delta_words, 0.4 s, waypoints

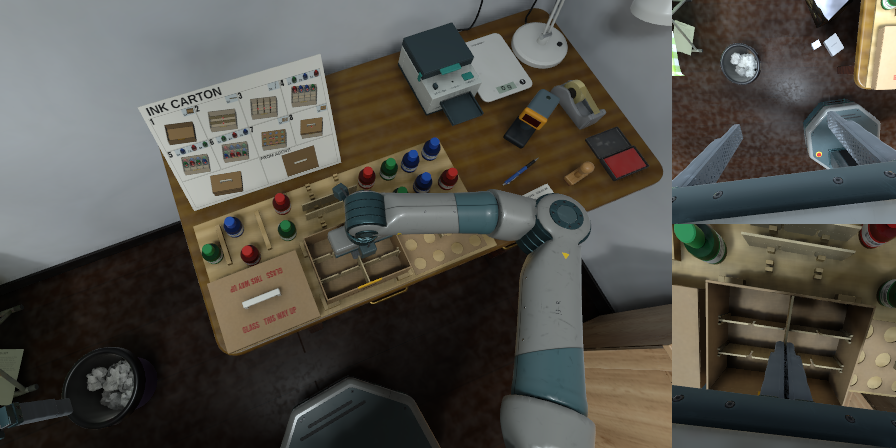R 58 910 241, 0 100 0, 93 0 37, 2. L -490 694 -106, 0 100 0, 88 0 48, 128. Base. Camera 993, 1 95 32, 100 -1 0

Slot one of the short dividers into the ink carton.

R down 30 tipaway 0 close 2 L right 0 B500500500
